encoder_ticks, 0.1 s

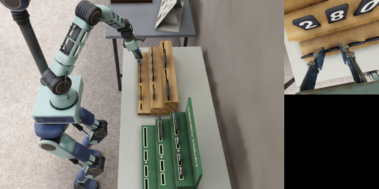R joints -41 37 13 103 -43 35 86, 430 387 77, 34 0 -94, 1 -100 0, 43. Torso joints 344. Base. Camera 447 -860 1310, 0 61 -79, 100 -1 -1
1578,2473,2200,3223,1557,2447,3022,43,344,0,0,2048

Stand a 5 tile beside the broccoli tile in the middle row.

1581,2465,2204,3224,1563,2453,3016,36,343,0,0,2048
